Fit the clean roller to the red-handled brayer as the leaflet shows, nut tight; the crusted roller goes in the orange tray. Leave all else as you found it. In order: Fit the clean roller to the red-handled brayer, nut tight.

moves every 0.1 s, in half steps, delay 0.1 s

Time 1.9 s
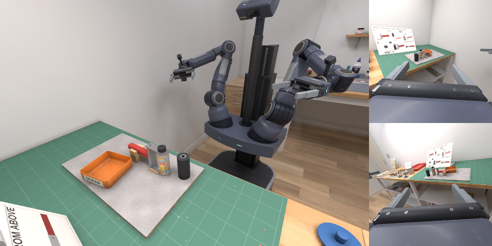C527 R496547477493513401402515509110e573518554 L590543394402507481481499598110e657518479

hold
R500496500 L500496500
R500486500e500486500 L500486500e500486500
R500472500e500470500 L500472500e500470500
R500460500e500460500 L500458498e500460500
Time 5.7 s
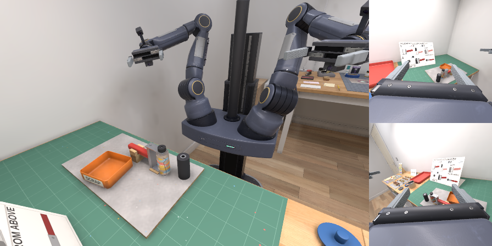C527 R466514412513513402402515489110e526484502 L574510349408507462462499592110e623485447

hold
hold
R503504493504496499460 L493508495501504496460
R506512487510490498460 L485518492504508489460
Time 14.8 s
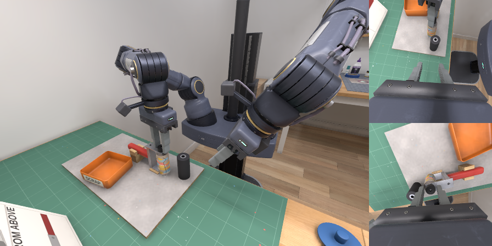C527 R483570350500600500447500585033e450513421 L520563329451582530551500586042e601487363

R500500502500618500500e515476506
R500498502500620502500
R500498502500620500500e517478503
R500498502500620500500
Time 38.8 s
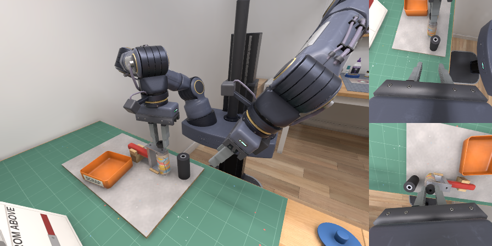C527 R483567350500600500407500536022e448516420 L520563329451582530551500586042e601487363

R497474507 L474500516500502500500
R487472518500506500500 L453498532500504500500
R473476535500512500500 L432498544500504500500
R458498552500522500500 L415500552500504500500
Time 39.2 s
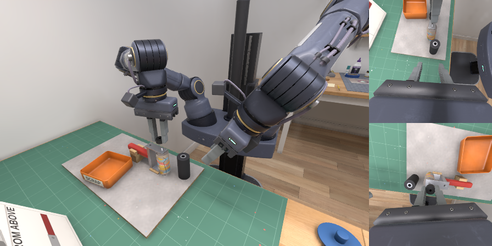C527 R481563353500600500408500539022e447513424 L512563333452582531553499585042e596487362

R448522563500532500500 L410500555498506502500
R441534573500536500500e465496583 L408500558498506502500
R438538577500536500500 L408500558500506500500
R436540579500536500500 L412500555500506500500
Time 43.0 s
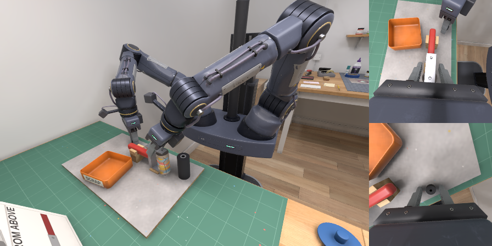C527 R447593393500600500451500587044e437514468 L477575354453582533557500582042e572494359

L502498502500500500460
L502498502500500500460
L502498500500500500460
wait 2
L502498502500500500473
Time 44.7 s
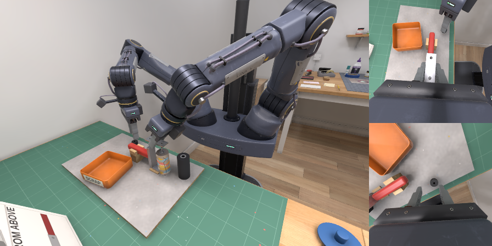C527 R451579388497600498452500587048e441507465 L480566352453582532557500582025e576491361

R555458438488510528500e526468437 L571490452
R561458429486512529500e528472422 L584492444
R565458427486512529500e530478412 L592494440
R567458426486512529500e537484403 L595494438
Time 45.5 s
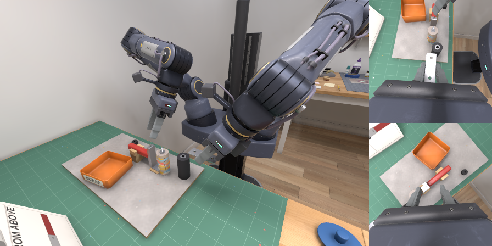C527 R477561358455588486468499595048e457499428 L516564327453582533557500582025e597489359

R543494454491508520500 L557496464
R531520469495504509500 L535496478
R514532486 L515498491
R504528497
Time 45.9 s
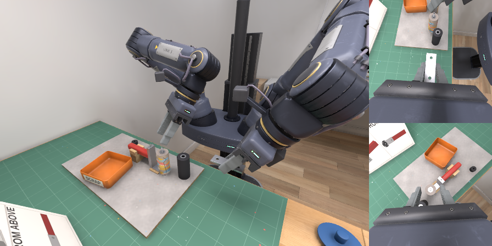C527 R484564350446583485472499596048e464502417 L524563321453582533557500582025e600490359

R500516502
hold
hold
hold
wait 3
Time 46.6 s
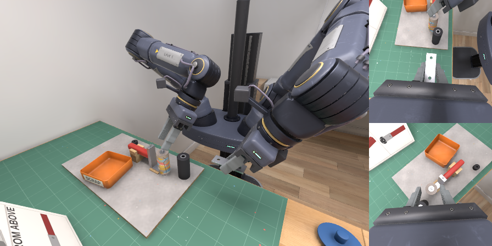C527 R484566350446583484471500596048e463502416 L524563321453582533557500582025e600490359

R499500504 L498498502
hold
L499498504
R500498502
L500498502
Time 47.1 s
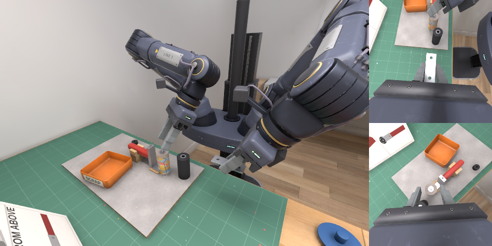C527 R483566350446583484471500596048e463502417 L524563321453582533557500582025e600490359

R500500502498500502500
R496506501
R492516499500500500500
R488532498
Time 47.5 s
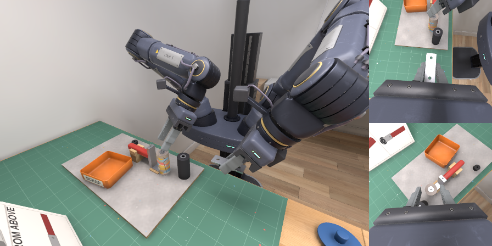C527 R483568350446582484471500596048e463503416 L524563321453582533557500582025e600490359

R486546498e486524488
R490548500e488524486
R498544500e491522485
R500532502
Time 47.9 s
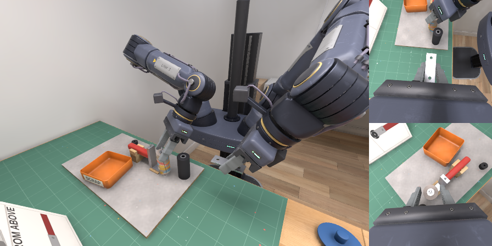C527 R481577350446583484471500596048e461507414 L524563321453582533557500582025e600490359

R500524502
R500510502
hold
hold
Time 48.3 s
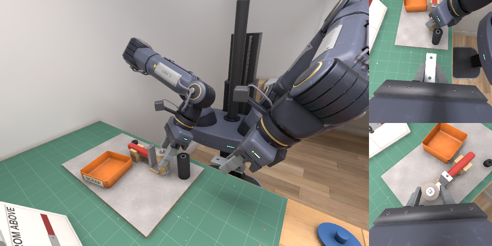C527 R481581350446583484471500596048e461508413 L524563321453582533557500582025e600490359

R500500502500500500460
R500500502500500500460
R500498502500500500460
R500498502500500500460
R500498502500500500490
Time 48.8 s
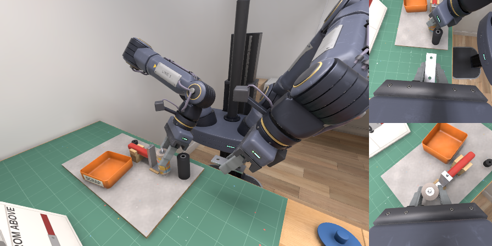C527 R481581350446583484471500596037e461508412 L524563321453582533557500582025e600490359

R500498502500500500490
R500498502500500500490
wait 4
R500486502
R500472502
R500452502
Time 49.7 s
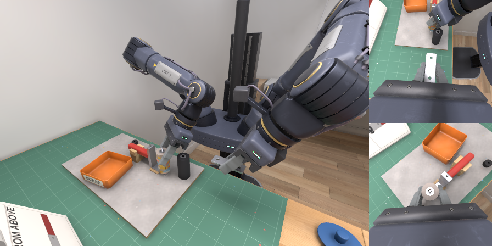C527 R481578350446583484471500596037e461507413 L524563321453582533557500582025e600490359

R500434502
R500424502e506476521
R501422504e505478519
R498424502e509478519
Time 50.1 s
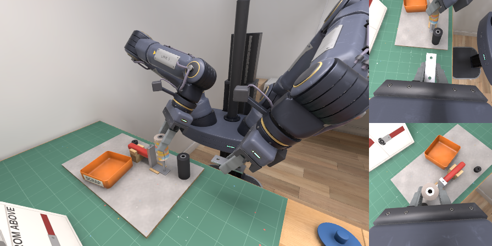C527 R481563350446583484471500596037e462502418 L524563321453582533557500582025e600490359

R492428501e507478519
R466452502e492486526
R436478502498498500500e475496534
R415506504498496500500
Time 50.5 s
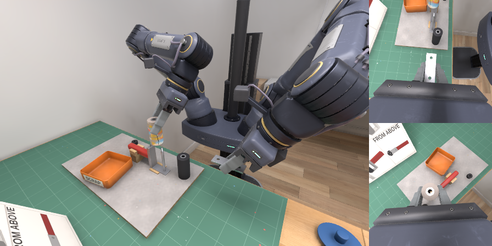C527 R474553350446583484471500596037e461499424 L524563321453582533557500582025e600490359

R405522503500496502500
R405532503500496502500
R405532503
R405532503498496500500e462522530
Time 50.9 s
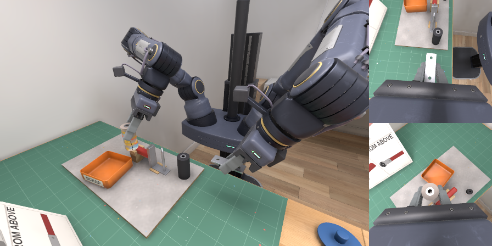C527 R453559350446582482468499595037e454500432 L524563321453582533557500582025e600490359

R407530501
R421528503500496500500
R438526502
R462524502
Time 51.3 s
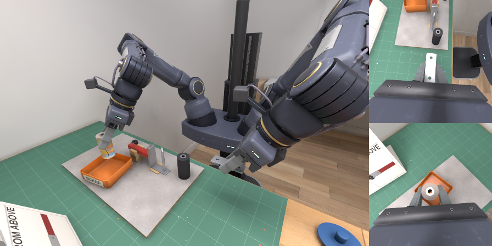C527 R435566350447583481466500594037e448505437 L524563321453582533557500582025e600490359

R484520503
R496512503
hold
hold
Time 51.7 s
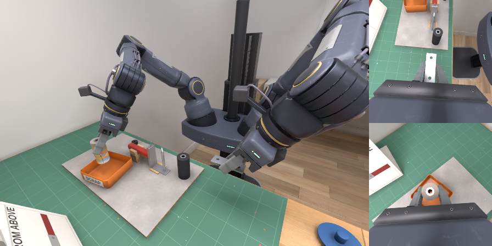C527 R433569351447582481466500594037e447506437 L524563321453582533557500582025e600490359

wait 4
R502496500
hold
hold
hold
R500506502
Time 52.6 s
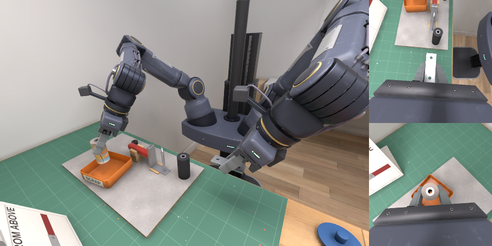C527 R433569350447582481466500594037e447506436 L524563321453582533557500582025e600490359

R500518502
R500532502e489518494
R503540504e487522492
R502538502
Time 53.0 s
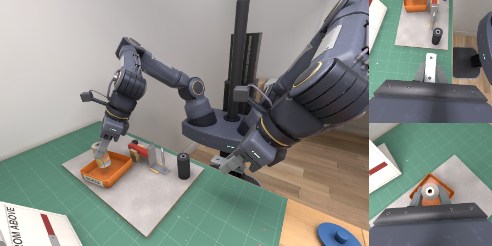C527 R433576350447582481466500594037e445509435 L524563321453582533557500582025e600490359

R502528502
R500520502
R500514502
R500506502
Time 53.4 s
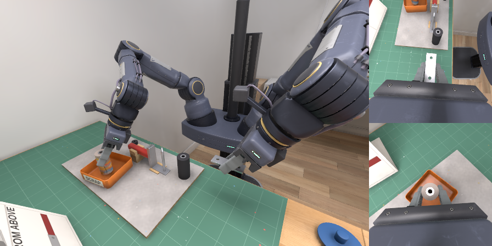C527 R433581350447582481466500594037e444511434 L524563321453582533557500582025e600490359

hold
hold
R500500502500500500519
hold
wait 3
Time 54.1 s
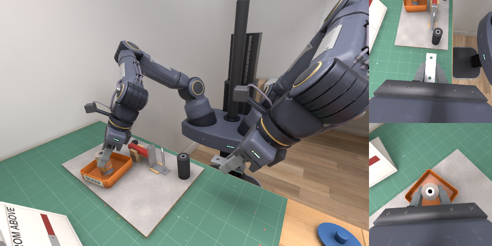C527 R433581350447583481466500594045e444511434 L524563321453582533557500582025e600490359

hold
R502492502
R504482501
R511462502
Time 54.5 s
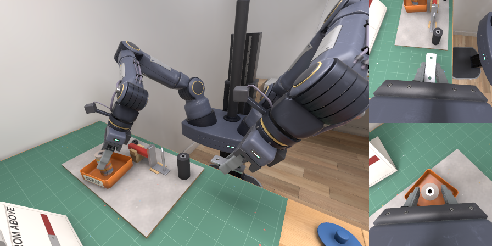C527 R433580351447582481466500594056e445510434 L524563321453582533557500582025e600490359

R517438505
R533432505500496500500e516474512
R553444501500490500500e513478506
R573464498500482498504e514482500
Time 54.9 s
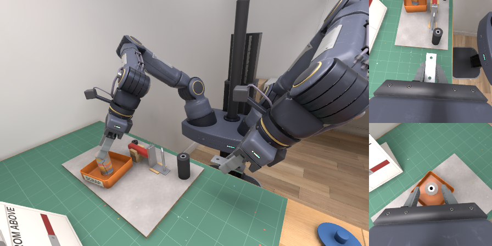C527 R439569351447582479463500593056e448504437 L524563321453582533557500582025e600490359

R592480495502476498500e515486493
R603494495502472498500e514492486
R603500495502472498500e513496480
R603502495502474498500e514498473
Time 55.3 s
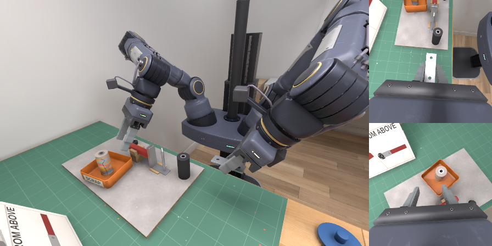C527 R458565350453583471447500585060e451502434 L524563321453582533557500582025e600490359

R604500493502474498500e517500469
R606500493502472498500e519500467
R607500495502472498500e520502462
R601500496502474498500e522504462
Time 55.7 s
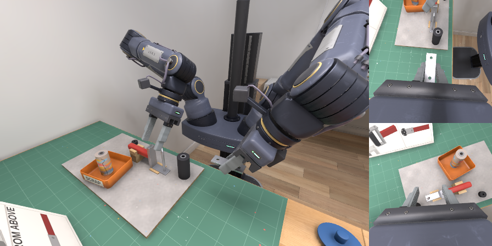C527 R481565348461584463431500573060e455502427 L524563321453582533557500582025e600490359

R590500495502476498500e522506464
R570504497500482498500e517506469
R536508500500490498500
R516508501
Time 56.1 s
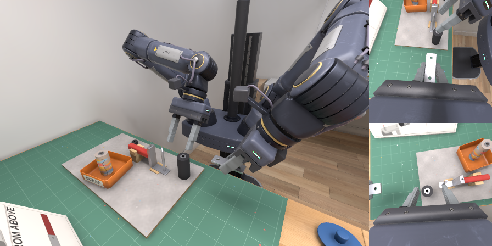C527 R498567346468585458421500561060e459502421 L524563321453582533557500582025e600490359

hold
hold
hold
hold
hold
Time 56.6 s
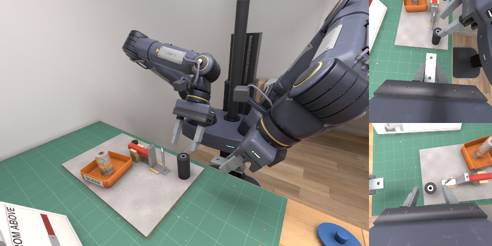C527 R499567346468585458420500561060e459503421 L524563321453582533557500582025e600490359

R498506498
R495516495
R492534489
R492546489
R495548493
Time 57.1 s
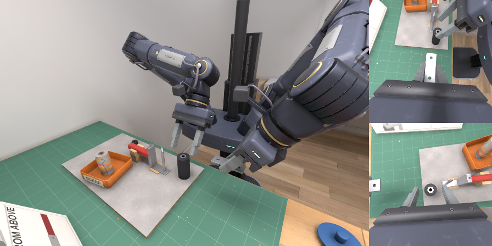C527 R498573344468585458421500561060e458506418 L524563321453582533557500582025e600490359

R498542500e493524483
R500532502
R500522502
hold
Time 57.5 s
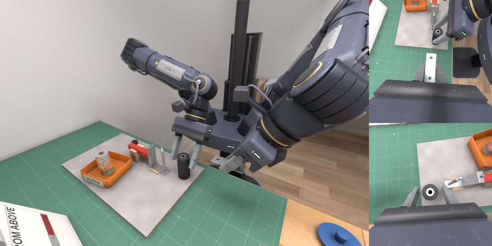C527 R497581344468585458420500561060e457509415 L524563321453582533557500582025e600490359

R500502502
hold
R498498502500500500460
R500498502500500500460
R500498502500500500460
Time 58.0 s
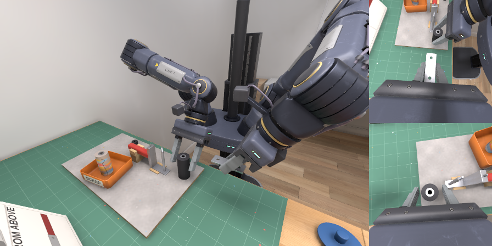C527 R497582344468585458420500561056e457509415 L524563321453582533557500582025e600490359

R500498502500500500460
R500498502500500500460
R500498502500500500490
R500498502500500500490
R500498502500500500490
hold
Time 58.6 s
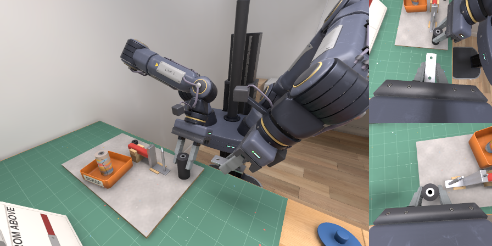C527 R497582344468585459420500561037e458509415 L524563321453582533557500582025e600490359

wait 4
R500486502
R498470502
R496444503
R491424506498502500500e501474528
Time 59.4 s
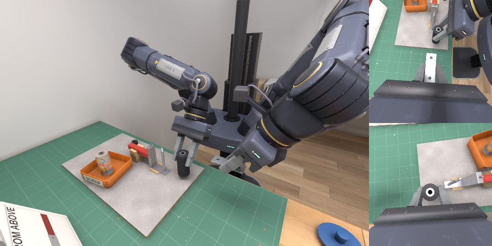C527 R497576344468585459420500561037e458506417 L524563321453582533557500582025e600490359

R485420507498510500500
R477432510500520500500
R475442510500528500500
R474452512500534500500
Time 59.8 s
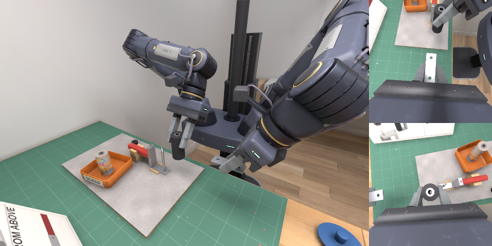C527 R493561345464585462429500570037e460501423 L524563321453582533557500582025e600490359

R468454513500536502500
R466456514500536502500e510490500
R468460513500536500500
R470470513500536500500
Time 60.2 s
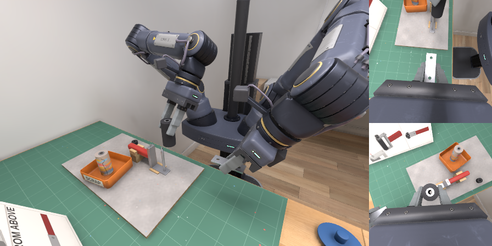C527 R486552348455585474450500587037e463498423 L524563321453582533557500582025e600490359

R472484513500530500500
R477500510500520500500
R487518506
R494528503
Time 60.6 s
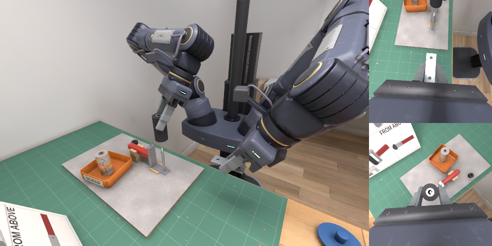C527 R481552349451585482465500593037e463497423 L524563321453582533557500582025e600490359

R500526502
R500520502
R500510502
hold
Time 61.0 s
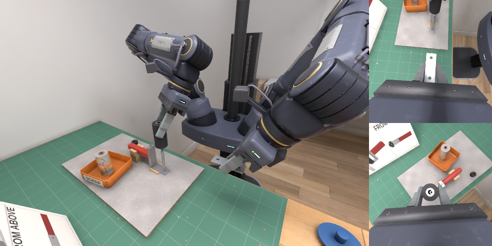C527 R481557349451585481464500593037e462498422 L524563321453582533557500582025e600490359

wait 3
R500504502
R500512502
R500518502
R501520504e494512491
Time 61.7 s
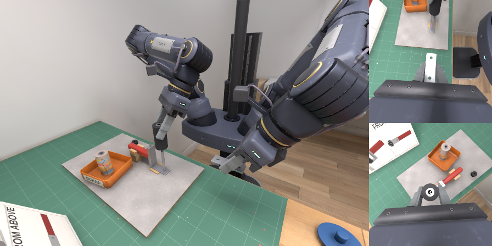C527 R481558349451585481464500593037e462499422 L524563321453582533557500582025e600490359

R501520504
R500516502
R500508502
hold
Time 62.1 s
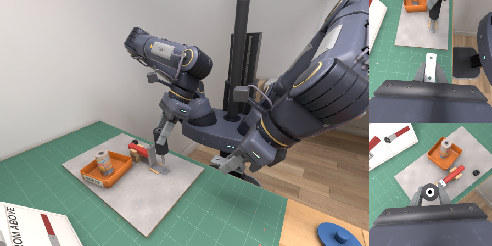C527 R481563350451585481464500593037e461501421 L524563321453582533557500582025e600490359

R500498502
hold
hold
R500512502
R500528502
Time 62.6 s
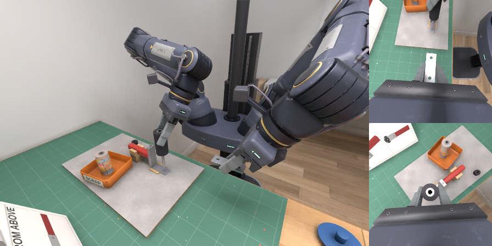C527 R481563350451585481464500593037e461501421 L524563321453582533557500582025e600490359

R500548502
R502562502
R500558502e491528479
R500548502
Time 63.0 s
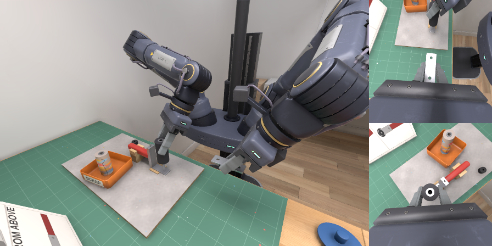C527 R481574349451585482464500593037e460505417 L524563321453582533557500582025e600490359

R500534502
R500522502
R500510502
R501502504500502500500
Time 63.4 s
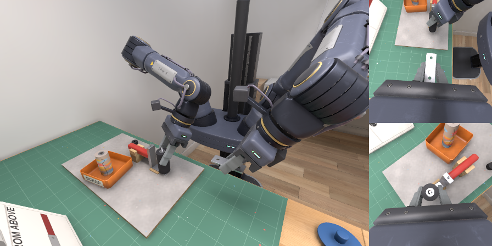C527 R481581349451585481464500593037e459507415 L524563321453582533557500582025e600490359

hold
R500500502500500500500
R500500502500500500512
hold
hold
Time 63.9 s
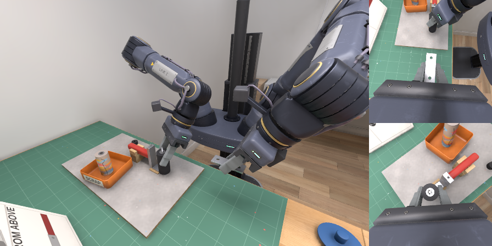C527 R481581349451585482465500594037e459507415 L524563321453582533557500582025e600490359

hold
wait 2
R500496502 L499498504
R500486502 L491498510
R503470504 L479500518
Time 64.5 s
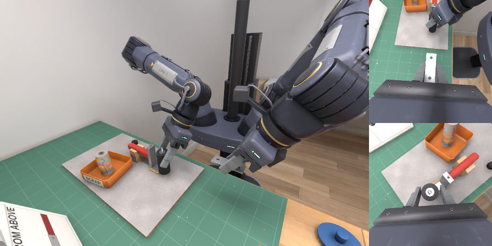C527 R481580350451585482465500594049e459507415 L523563322453582533557500582025e600490359

R505442505 L458502531
R504422510500500498495e505474528 L438504545e479502495
R487430531503498491500e486474549 L424504555
R466456550508494485500e467478572 L417504560
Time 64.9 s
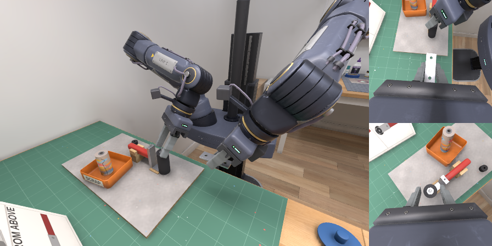C527 R481568351452586482465500594049e459501422 L514564329453582533557500582025e595490359

R446488568511492478500e456486590 L413504563
R438510577512492474500e454496601 L415504563
R434520580514492473500e458500604 L417504560
R432520580514492473500e468504601 L418504558
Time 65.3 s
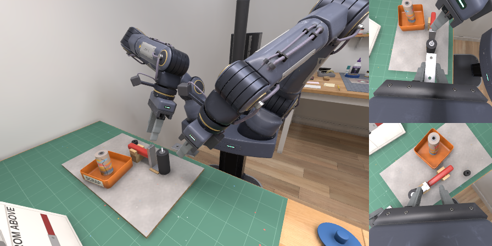C527 R469567366468594486459499591044e450499444 L495565342453582533557500582025e585490359

R432520580514492473500e473508596 L426504553
R434520582514492473500e478512589 L435504549
R440518579514490471500e478520577 L451504536
R448520567514490473500 L471508521
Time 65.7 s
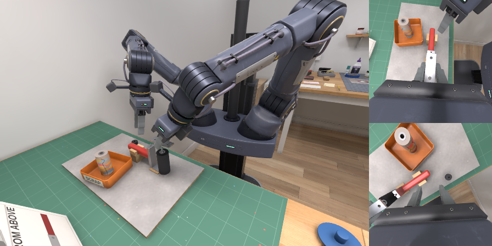C527 R455571383489599495453499588044e445502464 L479567353453582533557500582025e575492361

R459536549509494482500 L489512510
R471550533 L499516504
R487546518 L502510502
R499532506
